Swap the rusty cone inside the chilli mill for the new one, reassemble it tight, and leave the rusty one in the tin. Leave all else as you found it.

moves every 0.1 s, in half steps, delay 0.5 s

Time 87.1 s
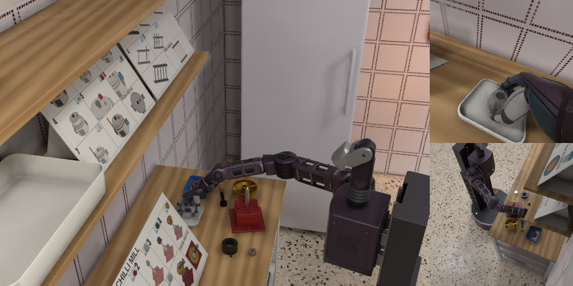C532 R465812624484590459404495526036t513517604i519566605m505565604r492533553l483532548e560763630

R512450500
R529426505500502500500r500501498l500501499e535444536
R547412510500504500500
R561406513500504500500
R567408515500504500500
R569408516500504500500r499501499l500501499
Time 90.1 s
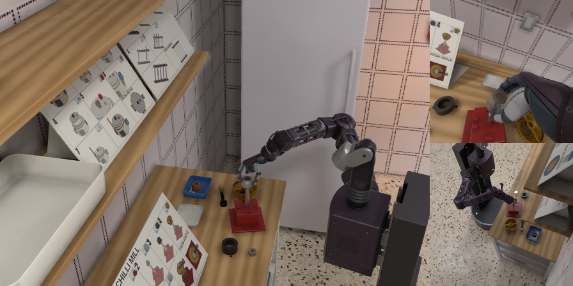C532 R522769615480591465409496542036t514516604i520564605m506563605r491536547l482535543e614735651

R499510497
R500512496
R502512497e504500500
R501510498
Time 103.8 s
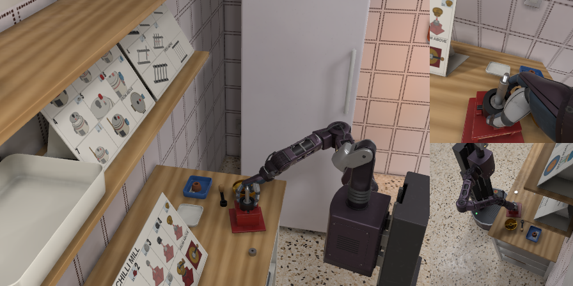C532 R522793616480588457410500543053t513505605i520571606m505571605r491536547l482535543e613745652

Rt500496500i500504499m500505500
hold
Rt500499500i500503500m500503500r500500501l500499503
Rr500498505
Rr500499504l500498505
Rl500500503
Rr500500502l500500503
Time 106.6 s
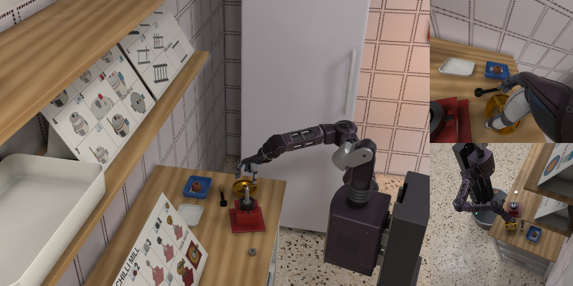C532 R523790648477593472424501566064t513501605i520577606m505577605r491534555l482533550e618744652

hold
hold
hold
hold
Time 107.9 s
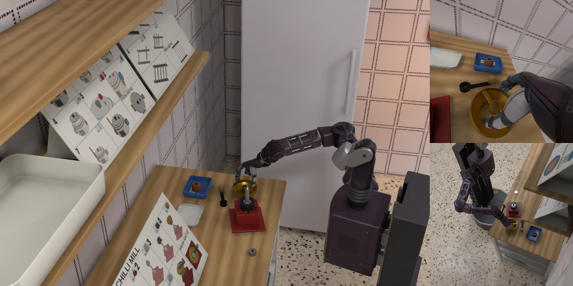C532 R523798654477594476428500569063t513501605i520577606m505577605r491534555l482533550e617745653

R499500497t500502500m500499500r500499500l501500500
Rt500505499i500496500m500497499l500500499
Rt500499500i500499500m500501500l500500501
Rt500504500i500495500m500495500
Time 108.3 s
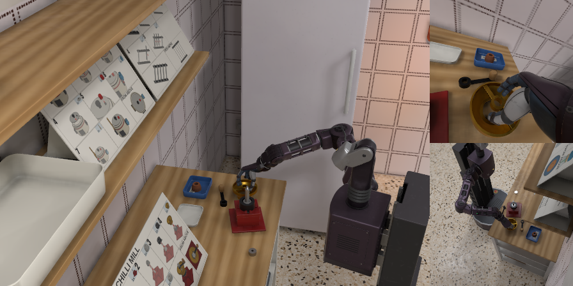C532 R523804654477594476428500569043t513511605i520568606m505567606r491534555l482533550e616747653

Rt500504500
Ri500496500
Rt500504500i500496500m500495500
Rt500504500i500496500m500495500l500500499
Ri500496500m500495500
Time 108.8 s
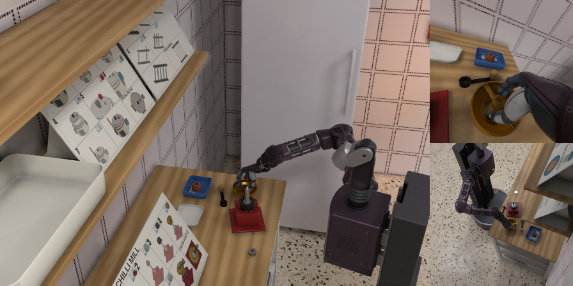C532 R523804654477594476428500569037t513515604i520565605m505564605r491533555l482533550e616748653

Rt500501500i500496500m500495500
Rt500499500i500496500m500500499
Ri500496500m500500499
Rt500507499i499499500m500496499
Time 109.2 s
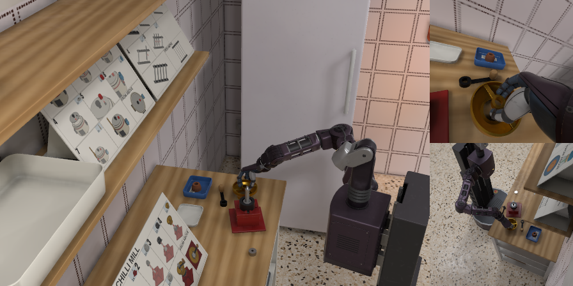C532 R523804654477594476428500569030t513518604i520561605m505560605r491533556l482533551e616748653

Rt501514497i499495498m500492498r500500498l501501498
hold
Rr500500497
Rt500512497i499494498m499492497l500500498
R501486498i499494499r500500498
R500464496r500500498l500500498
R500434491499502502500t501514497r500500498
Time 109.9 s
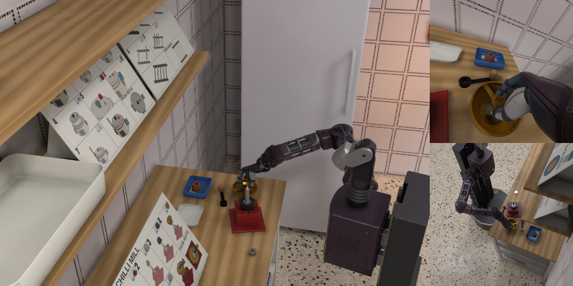C532 R523804654477594476428500569022t513521604i520555605m506556605r491533554l482533549e616748653

R499408481t501515496i499493498m500491497r500500498l501501498
R501394473500504500500t502517495m500490496r500500498
R500388468t502518495i499492498r500501498l500501498e498460495
R499388465500506500500e497456494
R499390465500506500500e490456492
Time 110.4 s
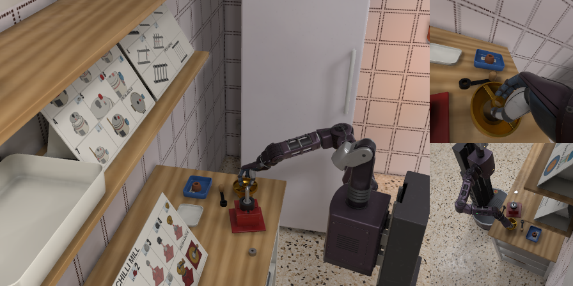C532 R523801654477594476428501570021t512521604i520555605m505555605r492533551l482533546e616747653

R499396456500506500500e487456490
R500402443500508500500r500501499l500501499
R500424422501512498500
R499450403500516500500e468436480
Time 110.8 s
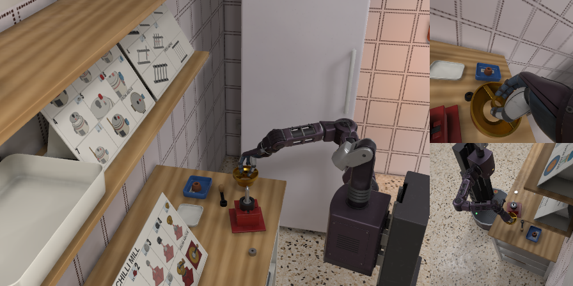C532 R523781649476594476430500571021t513521604i520555605m505555605r492534549l482534544e618741652

R497476393500516500500e465420469
R497490393500516500500m500489496r500501499e463408456
R500504413500514500500e467422456
R501518445500510500500e475452470
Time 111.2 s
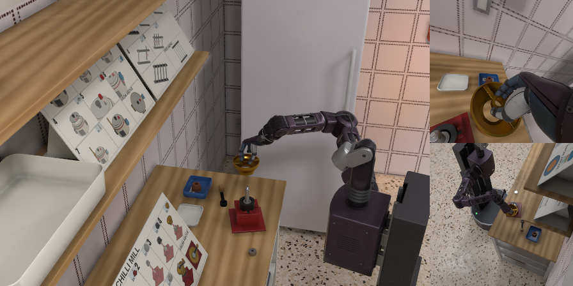C532 R523761640474594477434500575021t513521604i520554605m505555605r492534548l482535543e615732650

R501522473e484482487
R500514491
R500502496498500499500
hold
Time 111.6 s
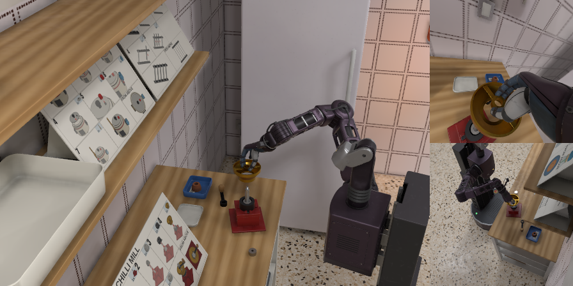C532 R522757620472594481443500582021t513521604i520554605m506555605r492535547l482536543e608718645

hold
R501500498504500497500
R501506498506500497500
R499516497506500497500
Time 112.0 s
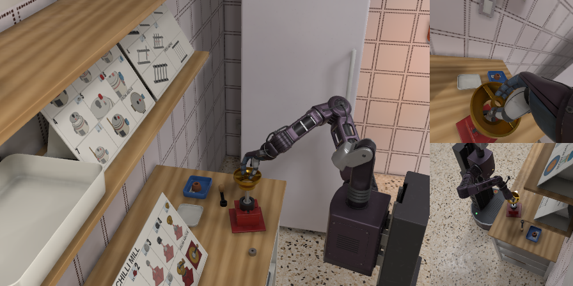C532 R522761615472594481445500584021t513521604i520554605m506555606r492536547l482536543e604712641

R499526497
R499538497503500499500
R501546498
R502544497
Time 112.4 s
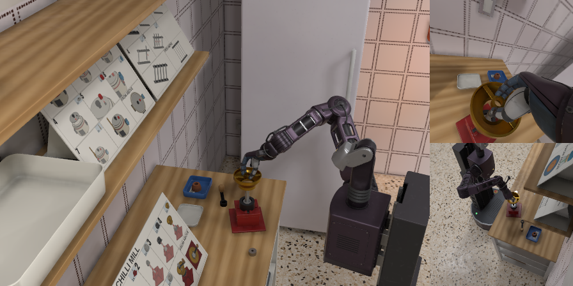C532 R522761615473595482446500584021t513521604i520554605m506555606r492536547l482536543e604711640

R502534497
R502518497
hold
hold
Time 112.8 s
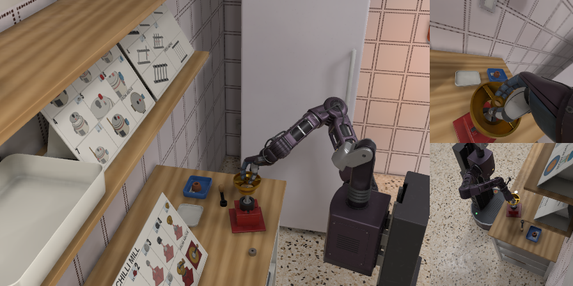C532 R522768615474595485446499584021t513521604i520554605m506555606r492536547l482536543e601713641

hold
R499498497
R498500499
R498502499i499493498m499489495
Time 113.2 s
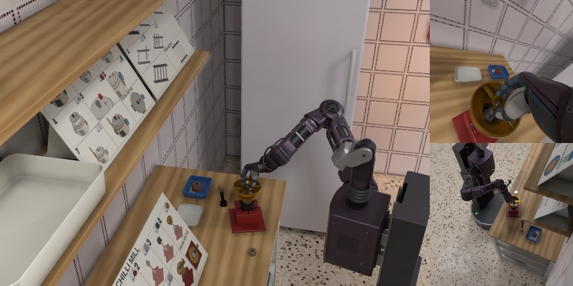C532 R522774615474595485446499584021t513521604i520554605m506555606r492536547l482536543e599716642

R501502498
R501504498e501498498
R502508497e498498499
R502508497
R501510498
R500512500
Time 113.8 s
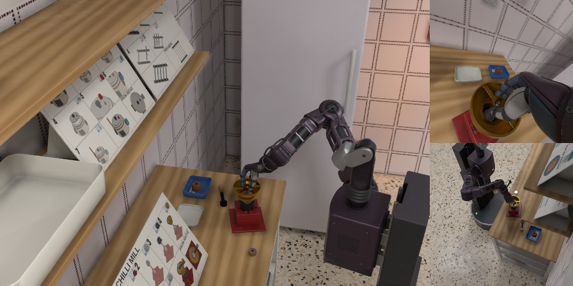C532 R522774616474595485445499584021t513521604i520554605m506555606r492536547l482536543e598716642

R501510498
R501510498
R501510498
R499510497
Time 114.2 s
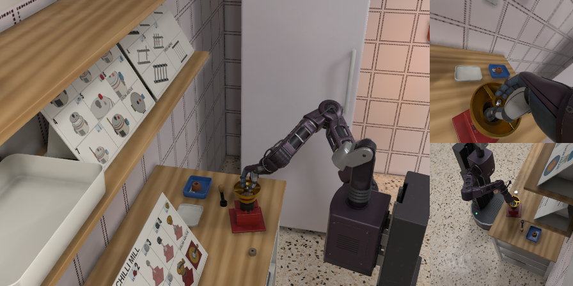C532 R522776615474595485446498584021t513521605i520554605m505555605r492536547l482536543e598716642

R499510497
R501508498
R501502498
hold
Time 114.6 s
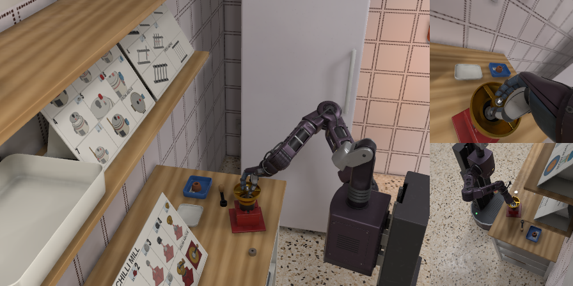C532 R522779616474595485446499584021t513521605i520554605m505555605r492536547l482536543e597718643

hold
R499500497t500509498i500497499m500494498
Rt500501500i500500501m500499500
Rt500498500i500502500m500502500
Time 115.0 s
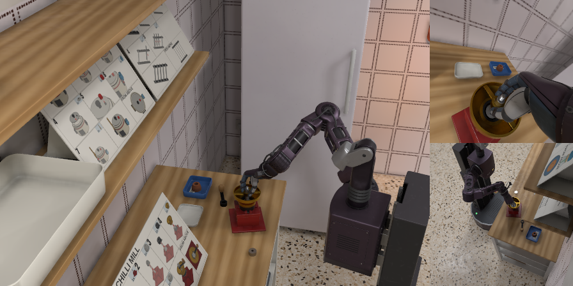C532 R522781616474595485446499584021t513521605i520554605m505555605r492536547l482536543e596719643

Rt500496500i500504500m500504500
Rt500492499i500510499m500510499r500500501l500500501
Rr500499505l500498504
Rt500497500i500506500m500506500r500499504l500499503
Rl501498504
Rt500502500r500498503l500500502
hold
Rm500499500r500499503l500500501
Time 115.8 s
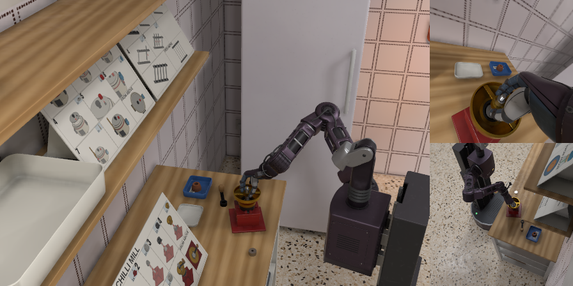C532 R522781615474595485446499584030t513516605i520559605m505559605r492536547l482536543e596719643

Rr500501503l501499503
R501486498
R501462498
R501440498
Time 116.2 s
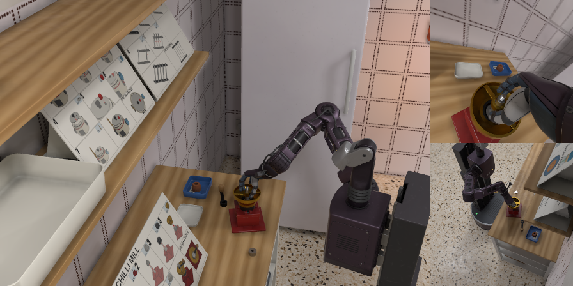C532 R522781615474595485446499584039t513513604i520565605m505565605r492534551l482534547e596719643

R499428497e526466487
R494428506500498500500e526470487
R488436521500496500500
R478468543500492500500
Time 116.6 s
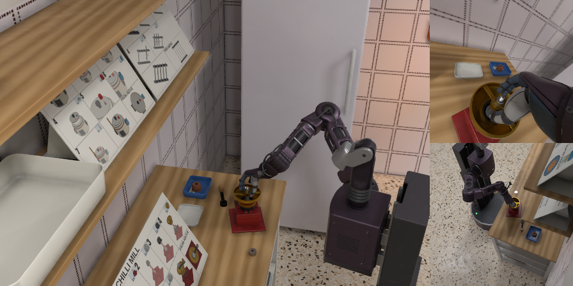C532 R522780616474595485445499584038t513514604i520565605m505564605r492534556l482533550e596719643

R467516564497488501500
R459554578497486501500
R458570584499486502500
R459572582499486502500e492566527
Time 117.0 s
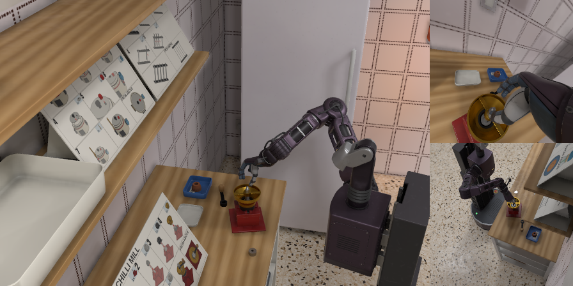C532 R521766617474595484445498583038t513514604i520565605m505564605r492534556l482533550e601713641

R459572582499486502500e487564523
R459572582499486502500e482554515
R459574582498484503500e475546509
R460570581498486503500
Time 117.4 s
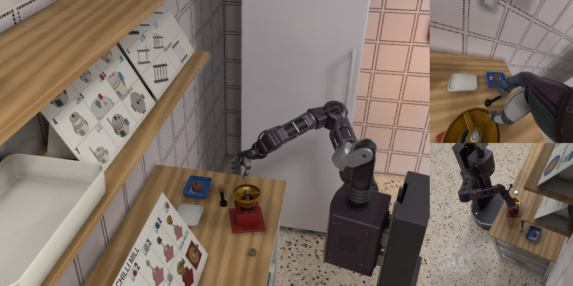C532 R515770630475595481438500579038t513514604i520565605m505564605r492534556l482533550e603718644

R462568577499486502500
R468564562501490503500
R480554537501494503500
R491538516
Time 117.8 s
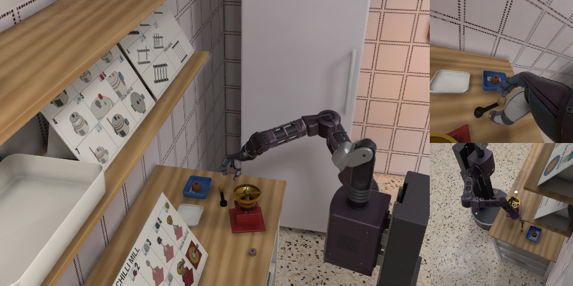C532 R506784646477595477431501572038t513514604i520565605m505564605r492534556l482533550e600730648

R497518501
hold
hold
hold
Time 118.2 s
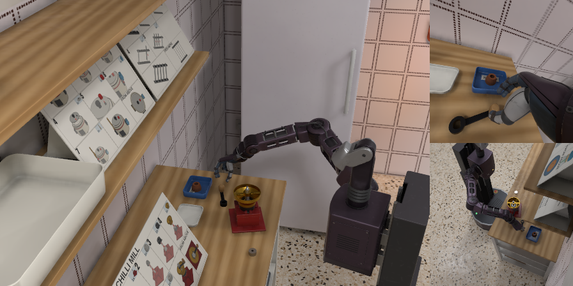C532 R499797660478594474425501566038t513514604i520565605m505564605r492534556l482533550e593739649

R501520498
R502540497
R502548497
R501542498e489516499
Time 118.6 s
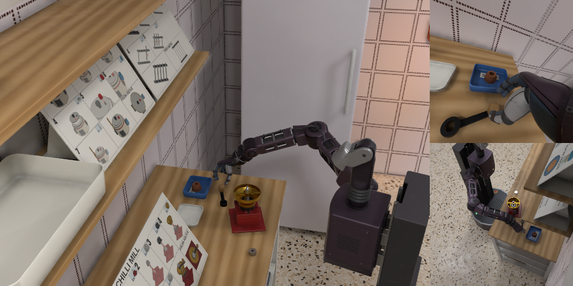C532 R499801661478594474424500565038t513514604i520565605m505564605r492534556l482533550e591742649

R501524498
hold
hold
hold
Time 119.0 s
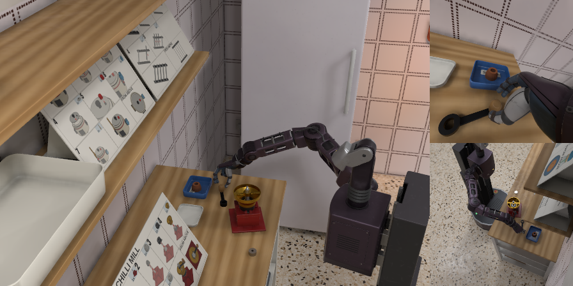C532 R499806661478594474424501565038t513514604i520565605m505564605r492534556l482533550e590744649

hold
Rt500504500i500495500m500495500
hold
Rt500504500i500494500m500495500
Rt499503500i500494500m500495500
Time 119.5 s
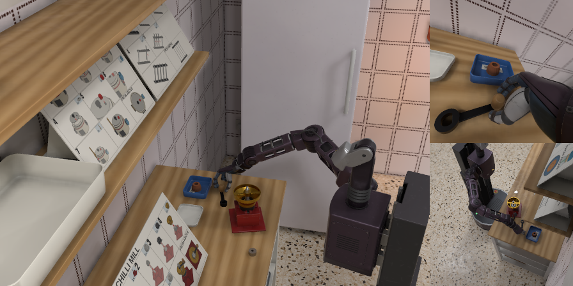C532 R499811662478594474424500565038t513514604i520565605m505564605r492534556l482533550e589746649

Rt499503500i500494500m500495500
Rt500503500i500494500m500495500
Rt500504500i500494500m500495500
Rt500504500i500496500m500495500
Rt500499500i499498499m500499499
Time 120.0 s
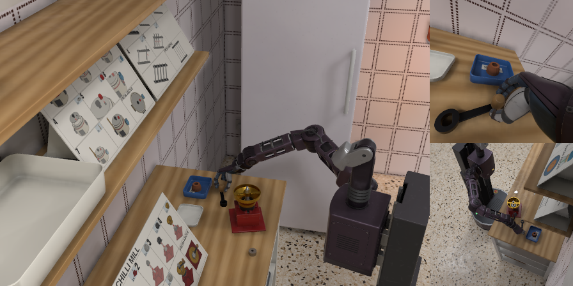C532 R499811662478594474424500565029t513518604i520559605m505559605r492534556l482533550e589746649

Rt501506498i499496498m500497498r500500499l500500499
Rt501513497i499493498m499495498r500500497l500500498
Rt502518495i499492497m499493497
Rl501500498
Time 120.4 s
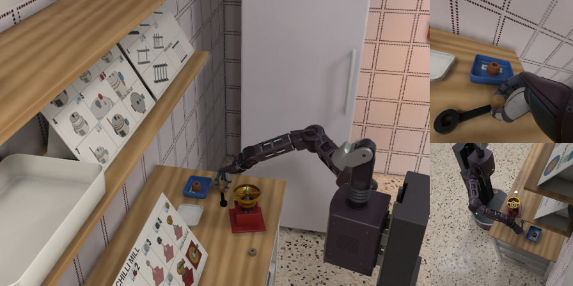C532 R499810662478594474424500565021t513520604i521553606m505554606r492534556l482533550e589746649

Ri498491497m500492497r500500498l501500498
R502486497r500500498
R502464497r500500498l500500498
R504438493r500500498l500500498
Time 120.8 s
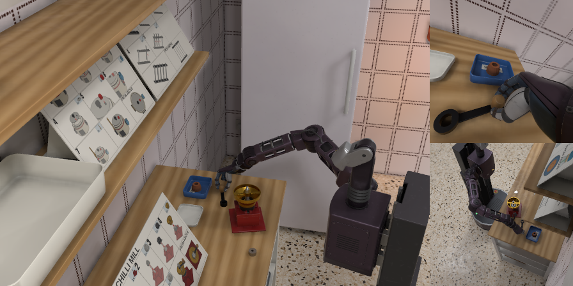C532 R499811662478594474424500565019t513521604i520552605m505553605r492534554l482533549e589746649

R510416487
R514402483t501517495m500493497r500500498l500500498e530452500
R515394481498500499500
R516392479
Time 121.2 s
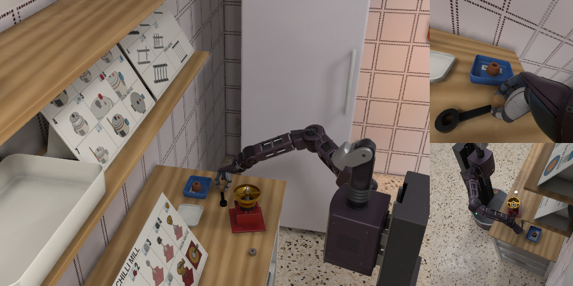C532 R499809661478594474424500565018t513521604i520552605m505552605r492534552l483533547e589746649

R516394479498500499500r499501498l500501499
R521396475
R526400466497500501500e529458493
R538416452496500500500
